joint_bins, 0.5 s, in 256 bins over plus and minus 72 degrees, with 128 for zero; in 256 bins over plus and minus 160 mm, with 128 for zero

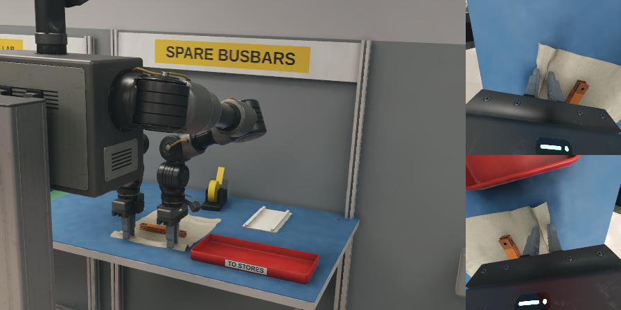R joints 79 9 -115 99 -65 -15 86, 425 -82 893, 0 0 -100, -100 -5 0, 16. L joints 80 6 -118 99 -63 -14 94, 417 68 893, 0 0 -100, 100 4 0, 16. Torso joints 879. Base. Camera -820 -798 1514, 89 38 -23, 40 -92 4

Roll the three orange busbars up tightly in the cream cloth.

128 128 128 125 128 130 126 14 128 128 128 125 129 130 126 13 128 128 128 128
